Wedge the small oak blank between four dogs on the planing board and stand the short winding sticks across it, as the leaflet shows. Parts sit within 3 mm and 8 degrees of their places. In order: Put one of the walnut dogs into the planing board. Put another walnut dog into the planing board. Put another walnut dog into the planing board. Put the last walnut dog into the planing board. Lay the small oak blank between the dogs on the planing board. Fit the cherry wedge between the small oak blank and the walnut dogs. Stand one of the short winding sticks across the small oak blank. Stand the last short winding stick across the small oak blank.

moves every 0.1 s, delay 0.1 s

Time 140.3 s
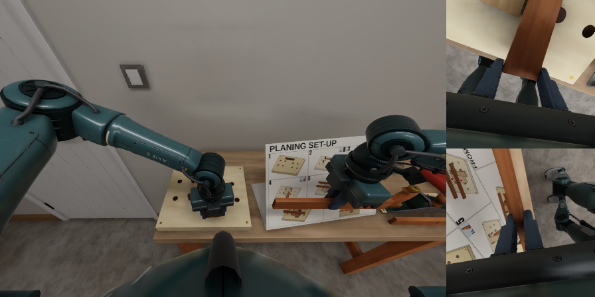C541 R570593299500600499501499400011e631536256 L492619304500600500599500516049e425531309 E500541

L502509500500499500500
L501513500
L501515501
L501515501
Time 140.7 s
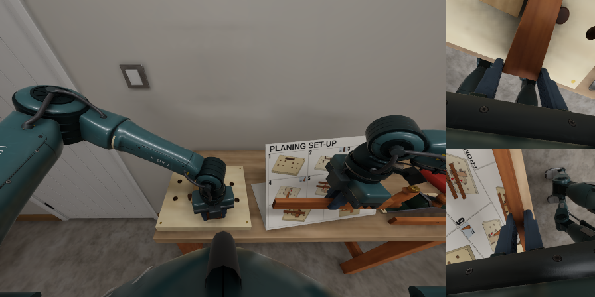C541 R570593299500600499501499400011e631536256 L493623304500600500599500517049e426533310 E500541

L500513500
L499510502
L499506507
L499503511
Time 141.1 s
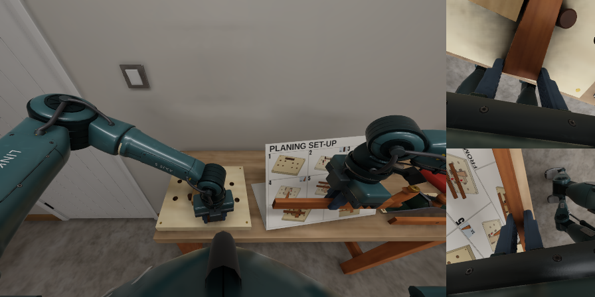C541 R570593299500600499501499400011e631536256 L493629305500600500599500517049e427537310 E500541

L498501512
L499500511
L499500508
L499500507
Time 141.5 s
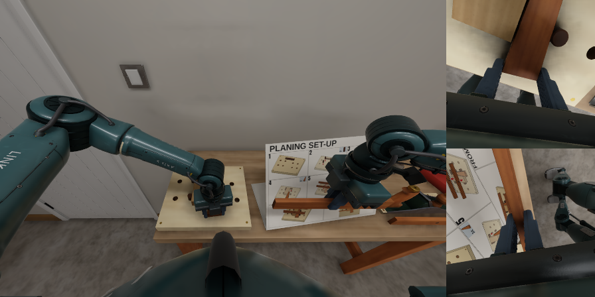C541 R570593299500600499501499400011e631536256 L492629310500600500599500517049e426538310 E500541

L499500506
L500500504
hold
hold
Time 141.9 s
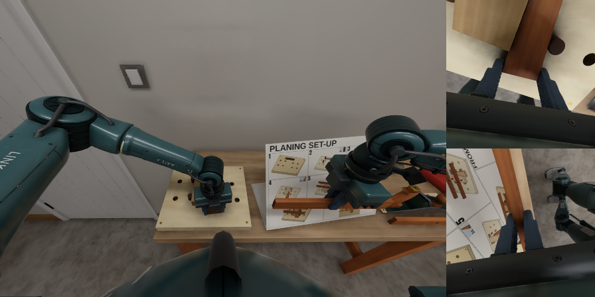C541 R570593299500600499501499400011e631536256 L492629312500600500599500517049e426538310 E500541

L500499500500500500516
hold
L500500500
hold
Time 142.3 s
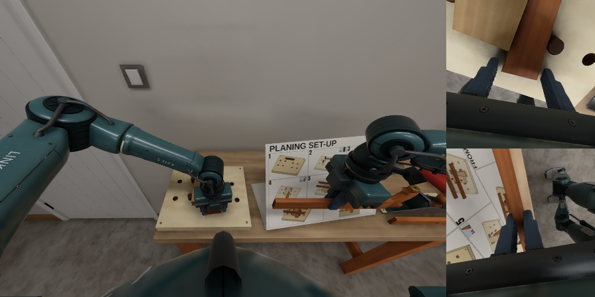C541 R570593299500600499501499400011e631536256 L492629312500600500599500517065e426538310 E500541

R499499501 L500498500
R492494504 L500487500
R483487509 L499474500e496481498
R472480515 L494462500
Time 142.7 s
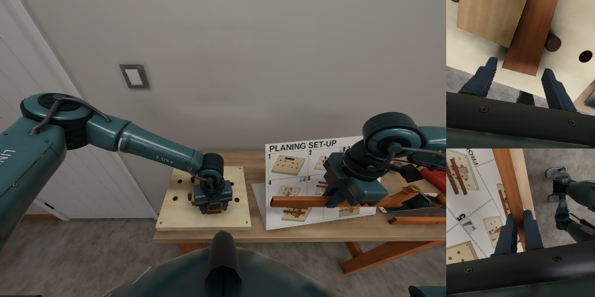C541 R567592301500600499501499400011e630536258 L492625312500600500599500517065e425537310 E500541

R464474519 L487457499500500500486
R459471521 L472465499
R458470522 L458474499
R458470522e467477537 L451481498
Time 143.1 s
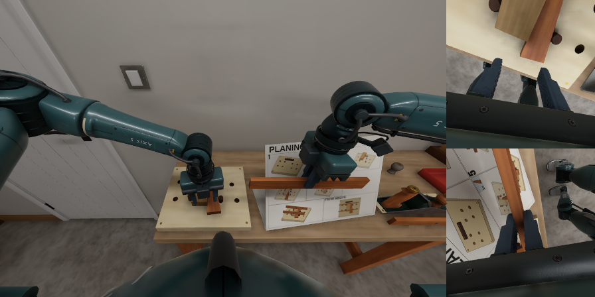C541 R551581309501600499501499400011e621529276 L483610312500600501599500517051e416526306 E500541

R459470521500500501500e465477532 L449485498499500500500
R459470521e463479529 L448488498
R458471522 L448491498
R458471522 L447494498
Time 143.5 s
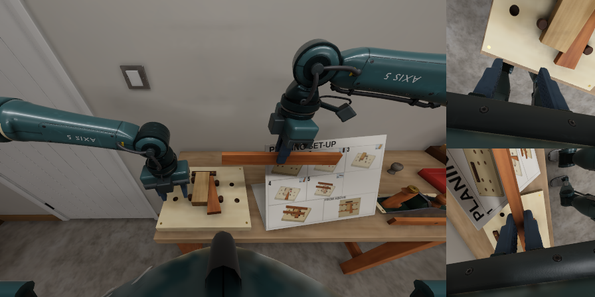C541 R533568319500600499501499400011e606520291 L461603311500600500599500517051e395523293 E500541

R458472522 L448497498e462505458
R457476524 L447499498e466508456
R456479524 L447501499e470512455
R453484525 L447503498
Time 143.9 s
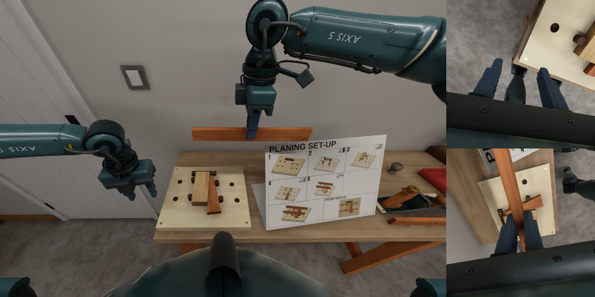C541 R514557329500600499501499400011e586513301 L437602311500600500599500517051e377526274 E500541

R453490526 L448503498
R453498526 L447503498
R454507526 L447503498
R460523523 L449503498
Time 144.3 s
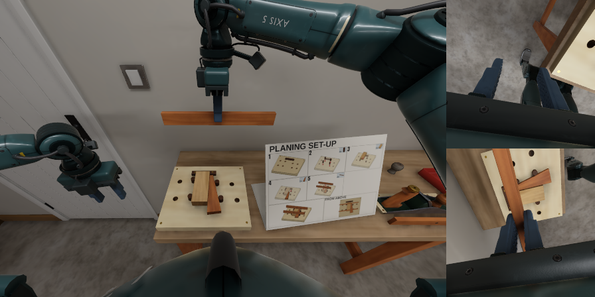C541 R493553340500600499501499400011e562511306 L414603310500600500598500517051e368534254 E500541

R468537519 L454503499500500500500
R477547515 L466502499
R485553511 L477501499
R491556508 L489501500
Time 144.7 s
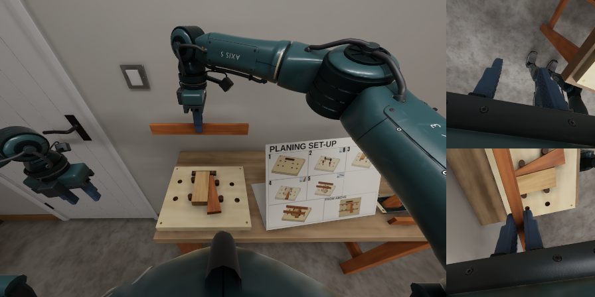C541 R480570347500600499501499400011e545519308 L396604309501600500598499517051e365540241 E500541

R494555505 L497500501
R497556503e497526504
R498555502e497523502
R499554500e498525501
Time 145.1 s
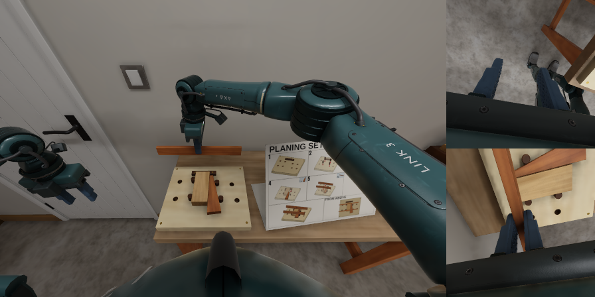C541 R477595349500600499501499400011e542531310 L394604309500600500599500517051e365541240 E500541

R500552500e497528501
R501542501
R501530500
R500515500
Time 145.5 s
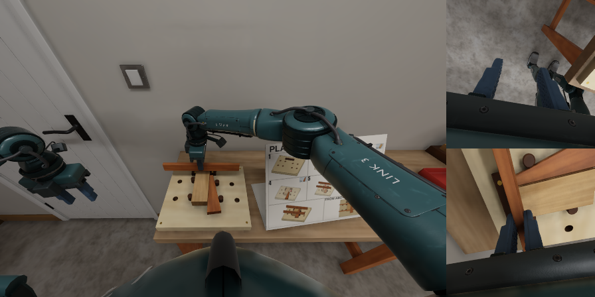C541 R477615349500600499501499400011e540542310 L394604309500600500599500517051e365541240 E500541

hold
hold
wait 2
R500502499
R500505498
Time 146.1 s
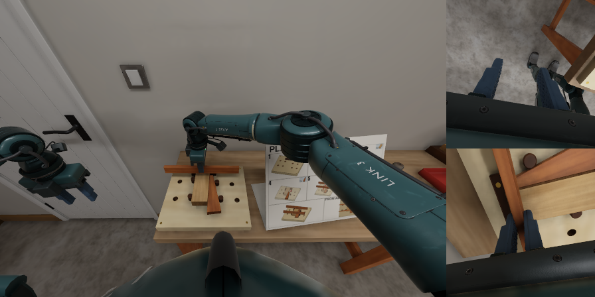C541 R477617349500600500501500400011e539545310 L394604309500600500598500517051e365541240 E500541

R500506498
R500505500
R500504500
R500504500
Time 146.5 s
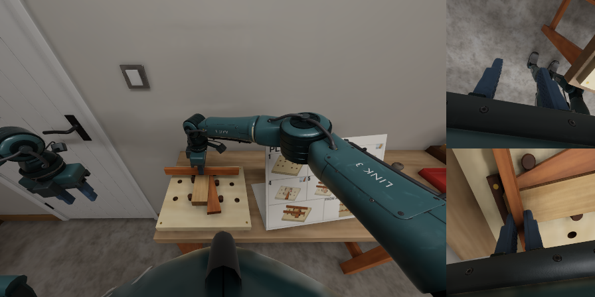C541 R477619348500600500501500400011e539546310 L394604309500600500598500517051e365541240 E500541

hold
hold
hold
R500500500500500500519
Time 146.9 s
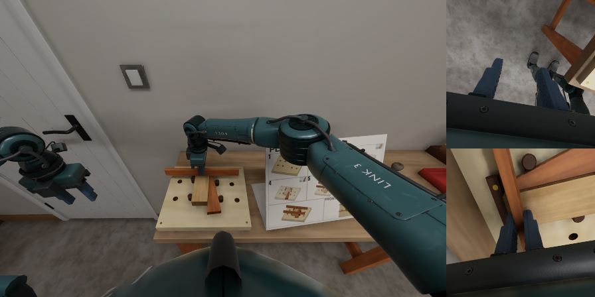C541 R477620348500600500501500400011e539546310 L394604309500600500598500517051e365541240 E500541

hold
hold
hold
R500493500
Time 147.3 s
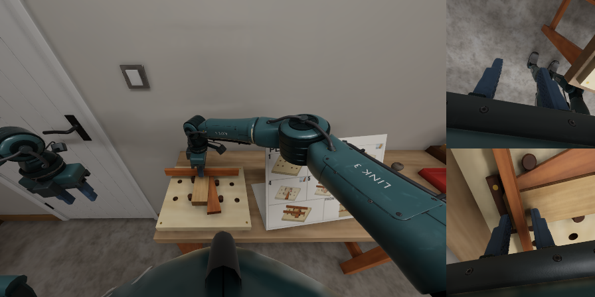C541 R477620348500600500501500400030e539546310 L394604309500600500598500517051e365541240 E500541

R499479500
R500465500
R500454499
R501449498
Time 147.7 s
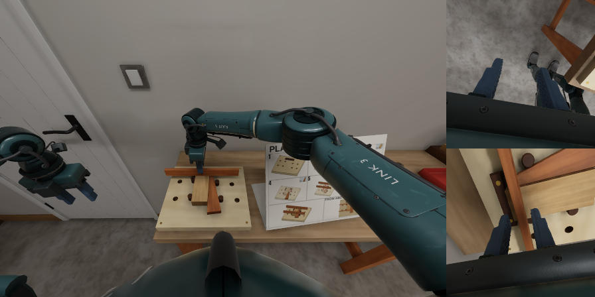C541 R477612348500600500501500400030e540542310 L394604309500600500598500517051e365541240 E500541

R503448496
R509452487
R519462477
R527474468500500500496
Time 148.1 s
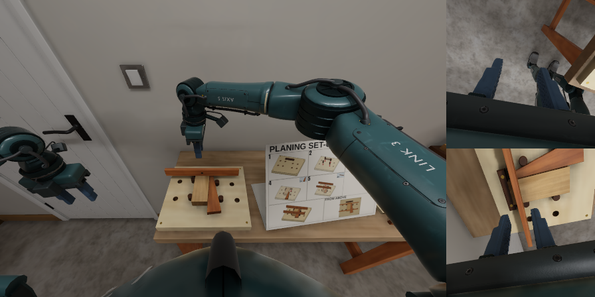C541 R479590345500600500501500400030e546529310 L395604309500600500598500517051e365541240 E500541

R531487462
R533496460
R535503460
R538506462
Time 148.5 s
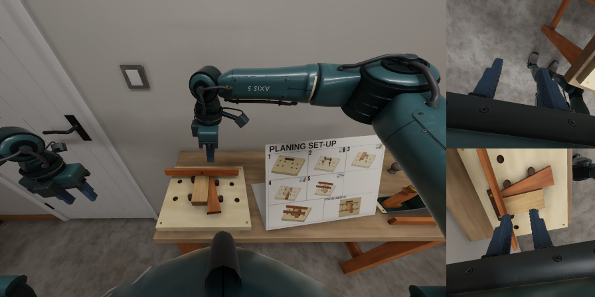C541 R492582330500600501501501400026e565522309 L394604309500600500599500517051e365541240 E500541

R541508465
R544508471499501500500e544497485
R547508476e547499481
R549509481
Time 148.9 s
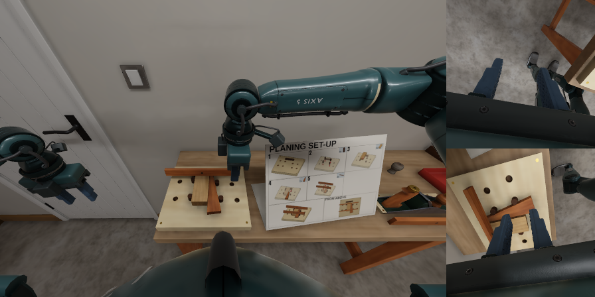C541 R510585315500600501500501400026e584521304 L394604309500600500598500517051e365541240 E500541

R551509487500500499500
R553509493
R553508497
R553508499499501500500
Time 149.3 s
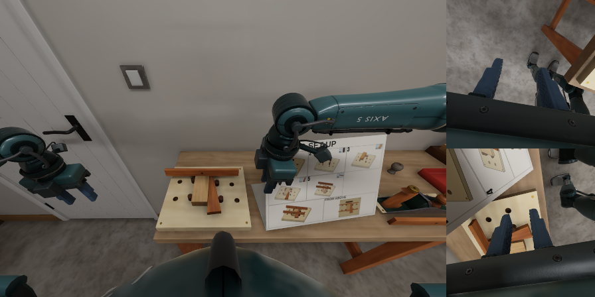C541 R532589309500600501500501400026e605524293 L394604309500600500599500517051e365541240 E500541

R553509500e537511459
R553509500500500499500
R550507500
R542506500
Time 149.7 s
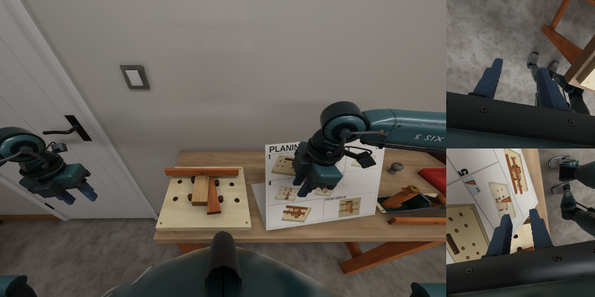C541 R555592309499600500500500400026e622530274 L394604309500600500598500517051e365541240 E500541

R530505500500501499500
R517503500
R507501500
hold
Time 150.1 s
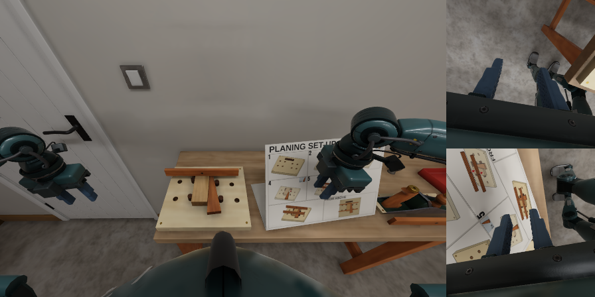C541 R569594309500600500499500400026e629534263 L394604309500600500598500517051e365541240 E500541

hold
hold
B500498500
B500492500
B500484500
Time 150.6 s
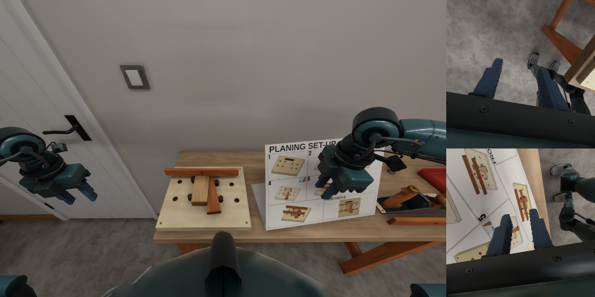C541 R570594309500600500499500400026e629534263 L395604309500600500599500517051e365541240 E500541

B500477500
B500473500
B499470501
B499470501
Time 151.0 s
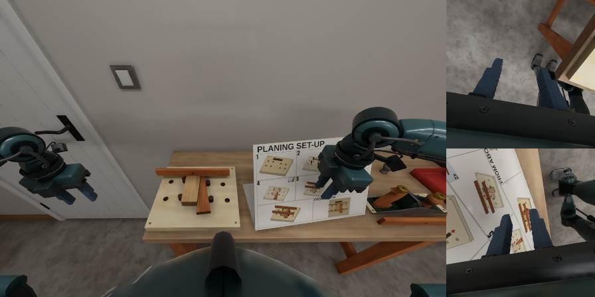C541 R569594309500600500499500400026e627534263 L394604309500600500598500517051e363541240 E500541

B500472500
B500477500
L499501500 B500483500
B500491500
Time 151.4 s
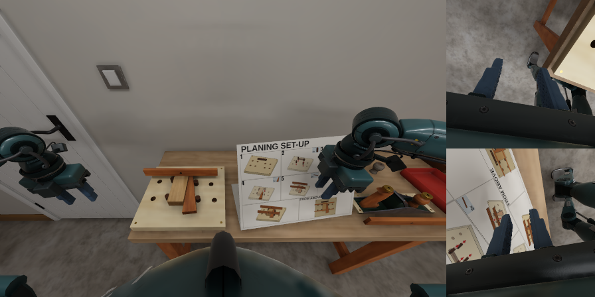C541 R569594309500600500499500400026e627534262 L394604309500600500598500517051e364541240 E500541

hold
hold
hold
hold
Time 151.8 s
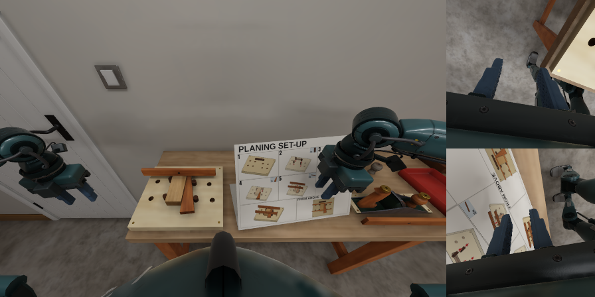C541 R570594309500600500499500400026e629534263 L395604309500600500599500517051e365541240 E500541

hold
hold
hold
R511499499
R524499499
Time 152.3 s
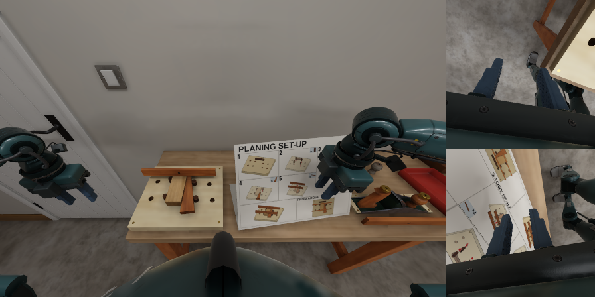C541 R570594309500600500499500400026e629534263 L394604309500600500598500517051e365541240 E500541

R538498499
R548498498
R553497498
R554497497
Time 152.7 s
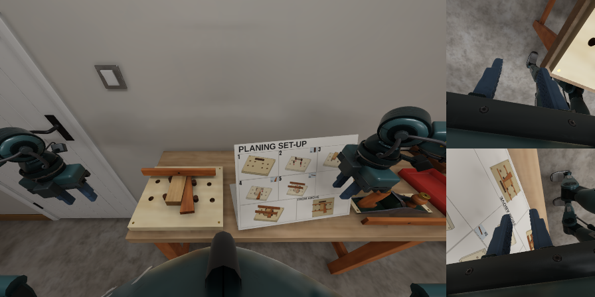C541 R585593309500600500499500400026e633537250 L394604309500600500598500517051e365541240 E500541

R553498497
R553498498
R553498498
R554499498
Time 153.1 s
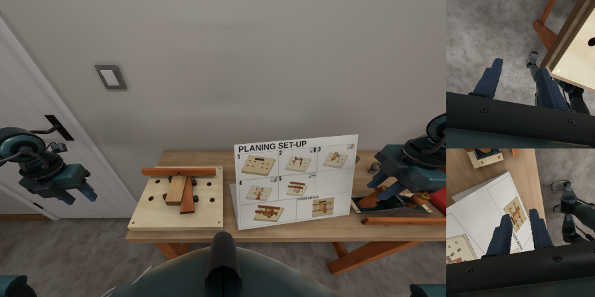C541 R608592308500600500499500400026e634541237 L394604309500600500598500517051e365541240 E500541

R554502498
R554506497
R552511498e499503497
R552515498e499503501
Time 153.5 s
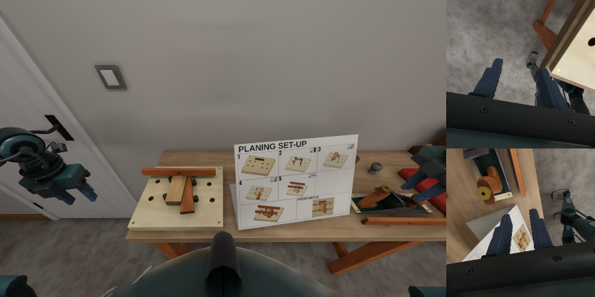C541 R632593307499600500499500400026e634542232 L394604309500600500598500517051e365541240 E500541

R550520499
R547523499
R545527499
R544530499
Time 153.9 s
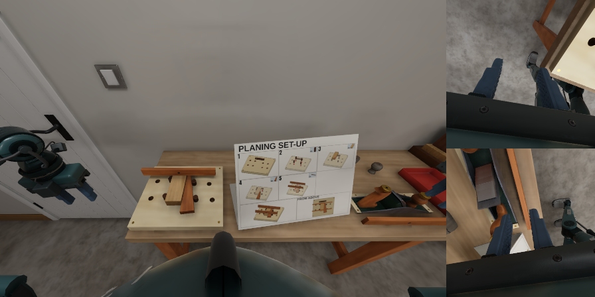C541 R654601306499600500499500400026e634542234 L394604309500600501599500517051e365541240 E500541

R542534499
R537535500
R525533501e498500526
R513528501500500498500e498500519
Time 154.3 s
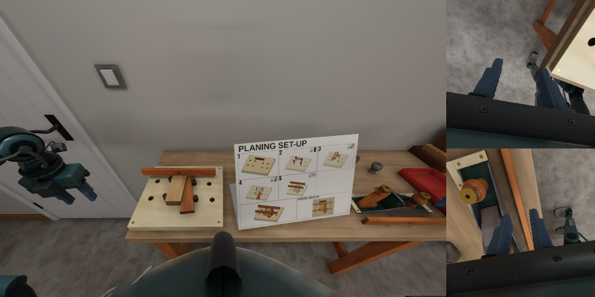C541 R672615305499600500499500400026e634542244 L394604309500600500598500517051e365541240 E500541

R505517501
hold
hold
hold
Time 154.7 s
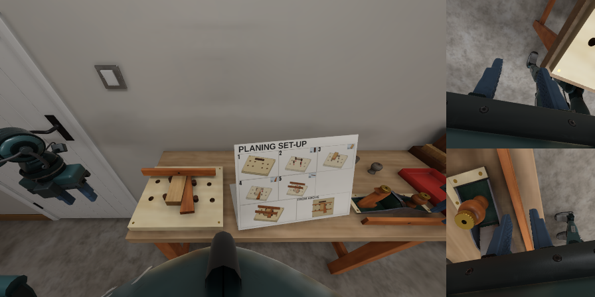C541 R676623306500600500499500400026e633542249 L394604309500600500598500517051e365541240 E500541

R499508502501499500500
R500517503
R500521503
R500521502
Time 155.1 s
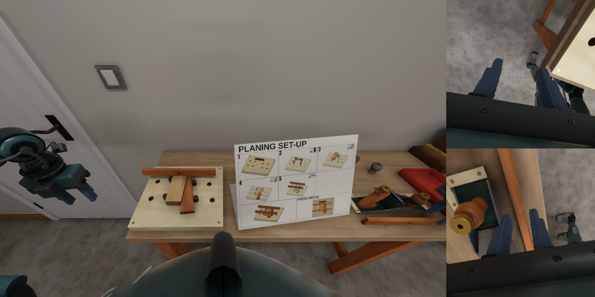C541 R676628306500600500500500400026e633543251 L394604309500600500599500517051e365541240 E500541

R500519501
R500515501
R500508500
R500503500
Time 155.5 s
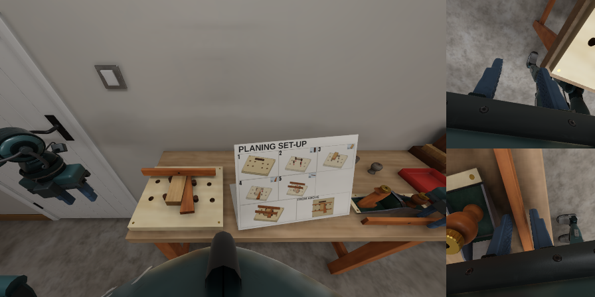C541 R676636307500600500500500400026e631546256 L394604309500600500599500517051e365541240 E500541

hold
R500500500500500500474
hold
hold
